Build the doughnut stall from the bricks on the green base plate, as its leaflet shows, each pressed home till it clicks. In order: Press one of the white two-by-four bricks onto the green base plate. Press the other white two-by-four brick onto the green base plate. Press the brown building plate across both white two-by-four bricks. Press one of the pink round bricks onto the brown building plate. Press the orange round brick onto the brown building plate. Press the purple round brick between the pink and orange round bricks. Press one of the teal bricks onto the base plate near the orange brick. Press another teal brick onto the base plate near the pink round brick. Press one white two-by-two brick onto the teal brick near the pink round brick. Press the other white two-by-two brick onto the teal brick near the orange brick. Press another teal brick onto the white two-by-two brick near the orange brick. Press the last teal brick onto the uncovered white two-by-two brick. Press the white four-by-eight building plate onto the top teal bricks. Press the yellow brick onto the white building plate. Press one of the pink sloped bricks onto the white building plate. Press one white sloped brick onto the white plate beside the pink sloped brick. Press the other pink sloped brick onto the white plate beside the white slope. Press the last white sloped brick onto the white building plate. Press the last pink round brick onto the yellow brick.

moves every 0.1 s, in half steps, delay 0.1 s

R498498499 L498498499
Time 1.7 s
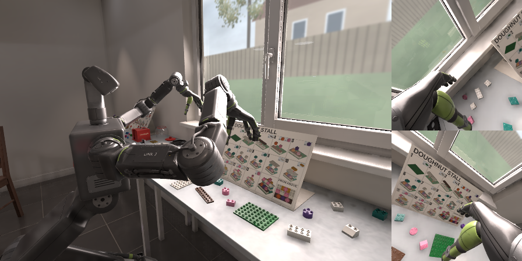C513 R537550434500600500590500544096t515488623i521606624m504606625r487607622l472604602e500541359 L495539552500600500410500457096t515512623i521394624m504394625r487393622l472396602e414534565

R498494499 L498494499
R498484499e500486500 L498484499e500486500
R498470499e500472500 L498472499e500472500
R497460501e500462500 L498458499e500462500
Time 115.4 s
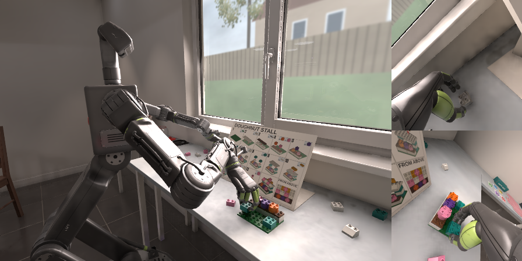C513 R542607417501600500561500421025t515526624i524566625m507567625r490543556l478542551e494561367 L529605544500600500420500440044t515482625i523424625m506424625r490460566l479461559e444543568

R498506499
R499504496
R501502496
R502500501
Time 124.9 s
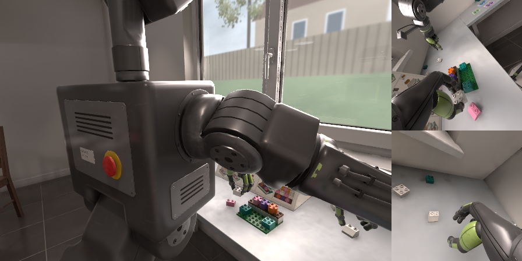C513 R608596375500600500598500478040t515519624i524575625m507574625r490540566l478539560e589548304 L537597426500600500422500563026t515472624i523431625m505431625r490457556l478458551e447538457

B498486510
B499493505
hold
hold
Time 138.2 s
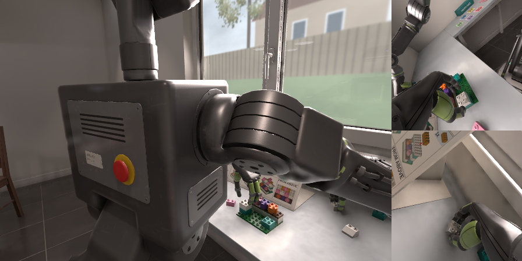C513 R626611420500600500527500596026t515527624i523567625m506567625r490540563l479539557e593551327 L541600416500600499441501581041t514481624i524425626m507426625r490460565l479461559e456542451

R470446483502488499500r500500497 L478460511500490500500e477472517
R443446467500478500500r500500497l500500498 L465458517502482499500
R426450456500470503500 L451462523502476499500
R416458453500466503500m500485494r500501497l500500498 L448472526500476500500
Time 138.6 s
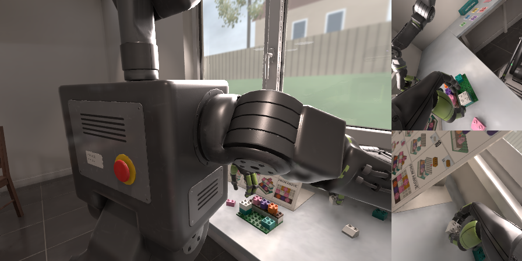C513 R620601416501600500519500598025t515527624i523567625m506567625r490540560l479540554e595547319 L537592418500600500435500576041t514481624i524425626m507426625r490460566l479461559e450536454

R410464453500464503500 L457490523500480500500
R408466457500464503500 L472506516500484500500
R405468462500464503500r499501499l500501499 L484516509
R402470468501466502500e503478469 L493514501
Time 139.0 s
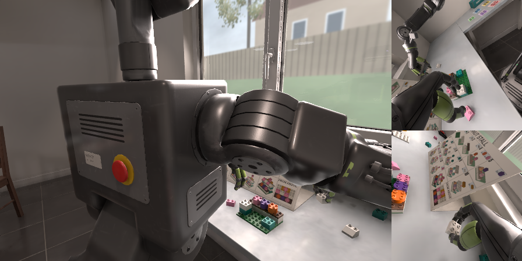C513 R602593406500600500494500600025t515527624i524567625m506567625r490541557l479540552e596543307 L528590423501600500424500565041t514481624i524425626m507426625r490460566l479461559e438534457

R397476474501466502500 L497508500
R395482481500466500500t503530489r500502499l500501499
R395496487502466499500
R396510491500466500500
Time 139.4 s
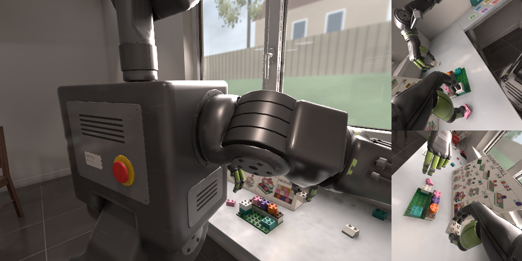C513 R578588400500600501466499594025t515527624i524567625m506567625r490542556l478541551e596540303 L527592423500600500424500565041t514481624i524425626m507426625r490460566l479461559e438535457

R400528493498464501500
R410542493497466500500
R434550493499476498500
R462546495500484500500
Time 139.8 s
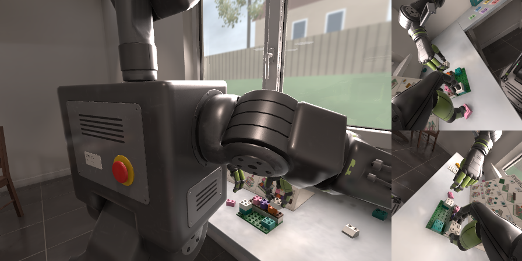C513 R558596398501600500443500582025t515527624i524567625m506567625r490543556l478542551e594547308 L527592424500600500424500565041t514481624i524425626m507426625r490460566l479461559e438535457

R482530497
R493516498
hold
hold
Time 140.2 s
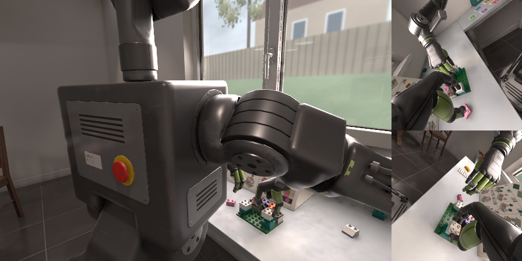C513 R555602398500600500439500579025t515527624i524567625m506567625r490543556l478542551e593549308 L527592423500600500424500565041t514481624i524425626m507426625r490460566l479461559e438535457

R497498500
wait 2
R497502497
R496506493
R496508493
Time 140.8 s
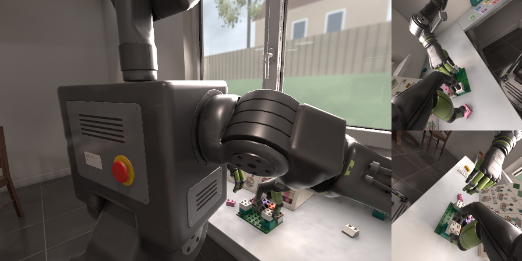C513 R555603398500600500440500580025t515527624i524567625m506567625r490543556l478542551e593549308 L527592424500600500424500565041t514481624i524425626m507426625r490460566l479461559e438535457

R496506498
R495504504
R494500505
R495500497
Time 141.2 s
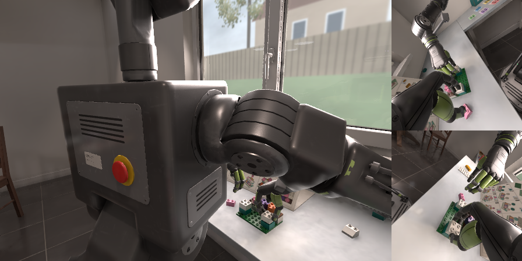C513 R554604397500600500440500580025t515527624i524567625m506567625r490543556l478542551e593550308 L527592423500600500424500565041t514481624i524425626m507426625r490460566l479461559e438535457

R496500493
R501500492
R506500495
R507500502
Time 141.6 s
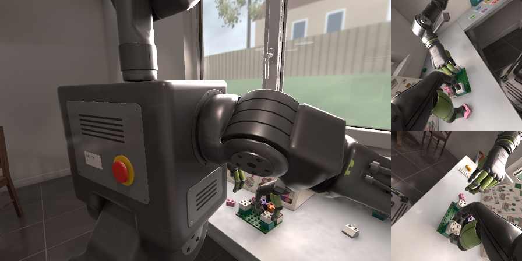C513 R554604397500600501439500580025t515527624i524567625m506567625r490543556l478542551e593549307 L527592424500600500424500565041t514481624i524425626m507426625r490460566l479461559e438535457

R504500507
R500508503499500498500
R496514495497498500500
R495516494
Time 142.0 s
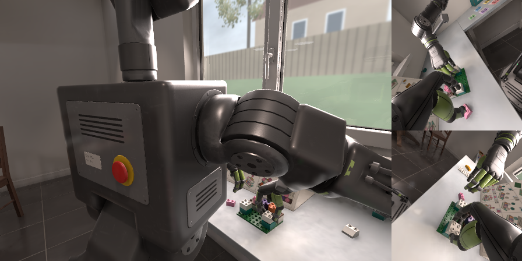C513 R555604397501600500439500580025t515527624i524567625m506567625r490543556l478542551e593550308 L527592423500600500424500565041t514481624i524425626m507426625r490460566l479461559e438535457

R496516493497500500500
hold
hold
R496506495t501516496i499492498m500492498
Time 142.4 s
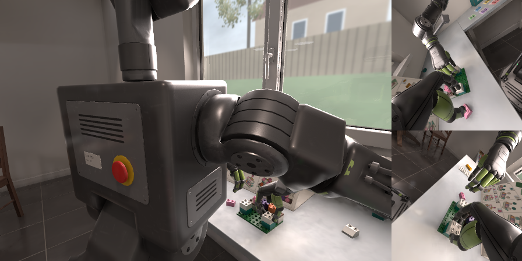C513 R555605397500600500439500580025t514527624i523567625m506567624r490543556l478542551e593550308 L527592423500600500424500565041t514481624i524425626m507426625r490460566l479461559e438535457

R497500500500498500500t501500500i500499500m500499500
R497498500t500498500i500502500m500502500
R499496498500500500500t500497500i500505500m500504500
R499480498t500494500i500508500m500507500r500499502l500499501
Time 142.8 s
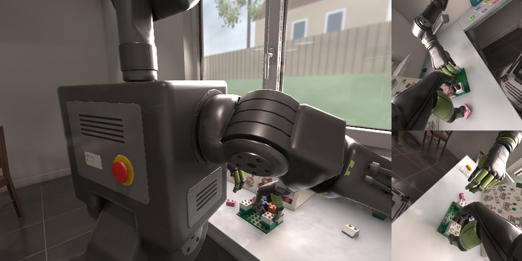C513 R555605397500600500439500579030t515524624i524569625m506569625r490543556l478542551e593550308 L527592423500600500424500565041t514481624i524425626m507426625r490460566l479461559e438535457

R497462500t500494500i500507500m500507500r500496504l501497503
R497450500t500496500i500503500m500503500r500499505l501498505
R497446500t500499500r500499503
R497456500i500499500r500501505l500500502
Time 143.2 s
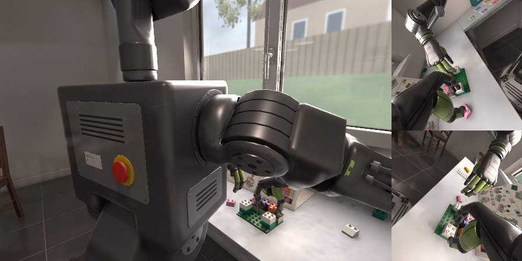C513 R555595397500600500439500579042t514518624i524575625m506575625r490541560l479539555e594547308 L527592423500600500424500565041t514481624i524425626m507426625r490460566l479461559e438535457

R498472501l500501503
hold
Rr500500502l500500503
R499498498
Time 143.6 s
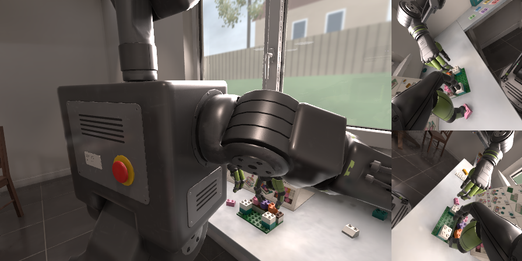C513 R555592397500600500439500579041t514519624i524575625m506574625r490541564l478540558e595546308 L527592424500600500424500565041t514481624i524425626m507426625r490460566l479461559e438535457

hold
Rr500499501
Rt500497501i499504502m500496499
R497498500t500488502i497515502m499481487
Rt500477500i495524500m499473471
Rt501474498i495525497m500475456
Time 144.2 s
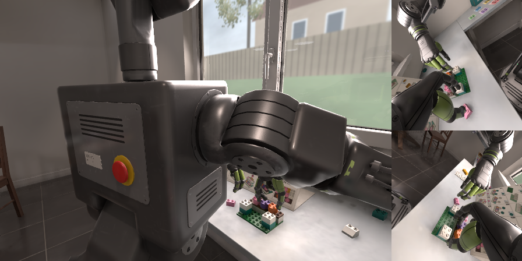C513 R555592397500600500439500579050t514508626i521589627m505556612r490540566l478539559e595546308 L527592423500600500424500565041t514481624i524425626m507426625r490460566l479461559e438535457

Rt501480497i495517496m501487467l501500501
Ri496508498m501498482
Rm500500492
Rm500500495
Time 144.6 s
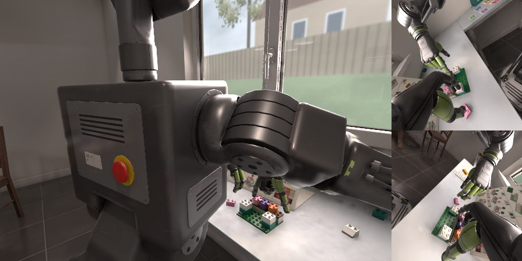C513 R555592397500600500439500579072t515488623i515606624m506544578r490540566l479539560e595546308 L527592423500600500424500565041t514481624i524425626m507426625r490460566l479461559e438535457

hold
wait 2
R499496498t500501501i500498501
R510484499502500499500t500512502i500482502
R525474502505500496500i500483502
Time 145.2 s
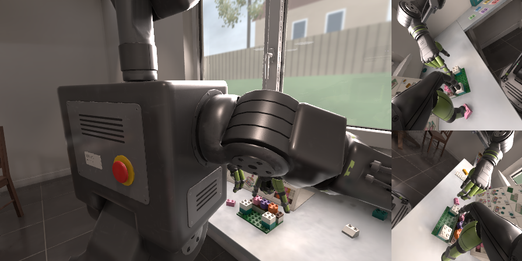C513 R555592397500600500439500579072t515488623i515605624m506544574r490540566l479539560e595546308 L527592423500600500424500565041t514481624i524425626m507426625r490460566l479461559e438535457

R554482504506502492500t500514501i500487500
R579498507511502488500i500491499
R595510506512502487500i500490500
R600518507513502484500t500503498i500494500
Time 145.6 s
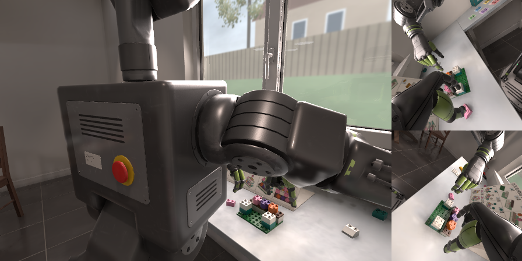C513 R566589399506600505440500580047t515504626i515587625m506544574r490540566l479539560e595542305 L527592423500600500424500565041t514481624i524425626m507426625r490460566l479461559e438535457

R601522508513502481500t500509499i500495500e500488484
R599524508514502480500t500511500
R599522508516504479500t500507500i501491499m500500499r500500499l500500499
R599520505516504479500i500499500m501500500r499500500l500499500
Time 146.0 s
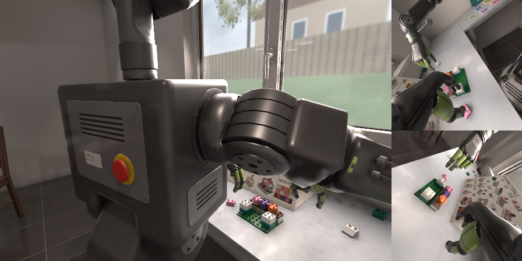C513 R589594401518597515441499581035t515511624i515579625m506544574r490540566l479539560e595540301 L527592423500600500424500565041t514481624i524425626m507426625r490460566l479461559e438535456

R599514505517504477500t500506499i500493499m500500499r500500499l500500499
R599512505516504476500t499501500i499504501m500500501r500500501l500500501
R600510507516504473500
R599510508516506473500
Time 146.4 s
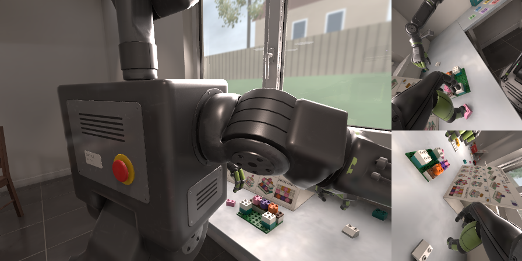C513 R612598403534590525443498582027t515517624i515574625m506544574r490540565l479539559e595541300 L527592423500600500424500565041t514481624i524425626m507426625r490460566l479461559e438535456

R599508508516506473500
R599506508516506473500l500500499
R600508507515506471500
R595514506515506471500
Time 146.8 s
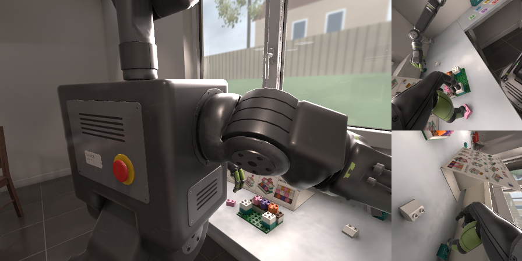C513 R635600405552578534447499584031t515515624i515578626m506544575r490540566l479539560e594545303 L527592423500600500424500565041t514481624i524425626m507426625r490460566l479461559e438535456

R573522506512506477500
R551526504507504484500
R523522502504502489500
R506512500
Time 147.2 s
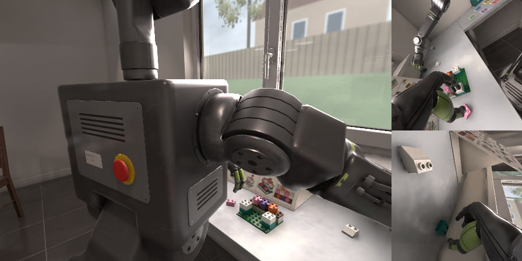C513 R654605407566565538450500587031t514515624i515578626m506544575r490540566l478539559e591554311 L527592423500600500424500565041t514481624i524425626m507426625r490460566l479461559e438535457

hold
R497496500
hold
hold
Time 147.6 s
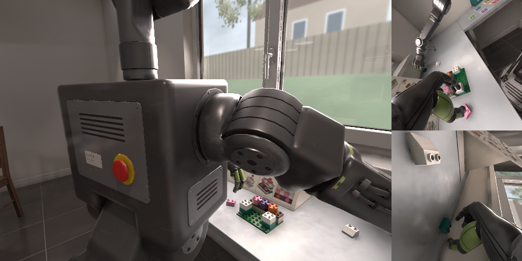C513 R654606407567564538450500587031t515515624i515578626m506544575r490540566l478539559e590555312 L527592423500600500424500565041t514481624i524425626m507426625r490460566l479461559e438535456

hold
hold
hold
R496496501
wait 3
R497504497
R496514495500498500500
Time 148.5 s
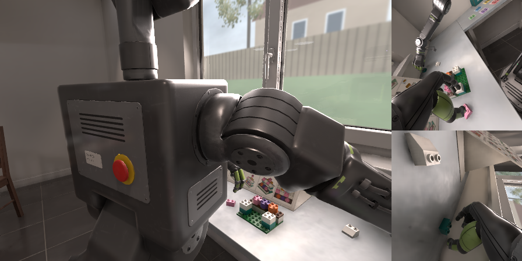C513 R654606407567564538450500587031t515515624i515578626m506544575r490540566l478539559e590555312 L527592423500600500424500565041t514481624i524425626m507426625r490460566l479461559e438535456

R495520497
R496522498t500505500i500494500
R497514500
R497506500t500505500i500493500
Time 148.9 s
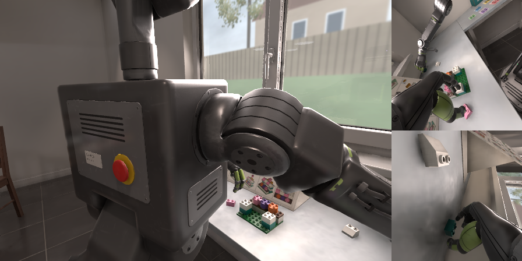C513 R654611407566564539449500586030t515515624i515577626m506544575r490540566l478539559e589558313 L527592423500600500424500565041t514481624i524425626m507426625r490460566l479461559e438535457

R499500498t500504500i500493500
Rt500504500i500493500
Rt500504500i500493499
Rt500504500i500493500
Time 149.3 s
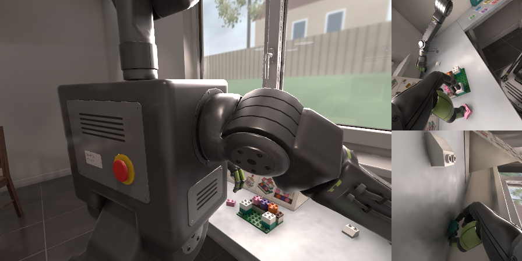C513 R654612407566564539449500586020t515521624i515568626m506544575r490540566l478539559e588558314 L527592423500600500424500565041t514481624i524425626m507426625r490460566l479461559e438535457

Rt500501500i500497499
Rt501509498i501491497m500500498r500500498
Rt502516496i503484495m500500497r500500497l501500497
Rt502522494i503480493
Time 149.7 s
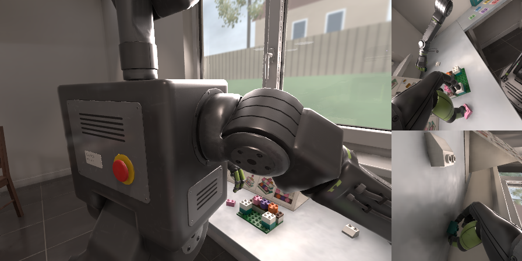C513 R654612407566564539449500586017t515522624i515565625m506544574r490540566l478539559e588558314 L527592423500600500424500565041t514481624i524425626m507426625r490460566l479461559e438535457

R497494500m500500497r500500497e506492500
R497476500m500500497r500500497l501501498
R490458498m500500497l501501498
R462454495500504500500m500500497r500500497l500500498
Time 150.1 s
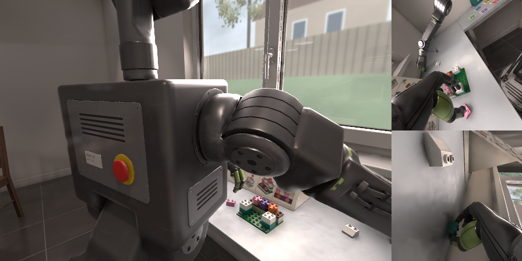C513 R654610407566564539450500586015t515524624i515564625m506544571r490540562l479539556e590556313 L527592423500600500424500565041t514481624i524425626m507426625r490460566l479461559e438535457

R433462492500506500500m500500497r500500497l500500498
R421476491500506500500
R423490492m500500497r500501497l500501498
R425496495501504502500e484516466
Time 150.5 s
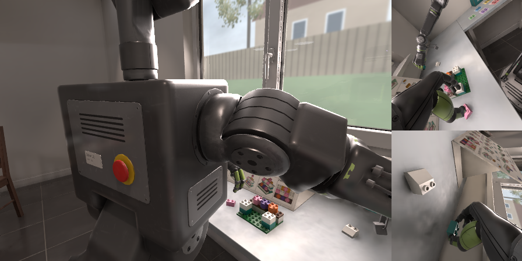C513 R642603405568564536453501588015t515524624i515564625m507544567r490540559l479540554e593547302 L527592423500600500424500565041t514481624i524425626m507426625r490460566l479461559e438535457

R414498491501506502500m500500497l500501498e467546465
R400498487500508500500e458556462
R393496485500508500500m500501498r499501499l500501499e450560466
R392496487500510500500e447562474
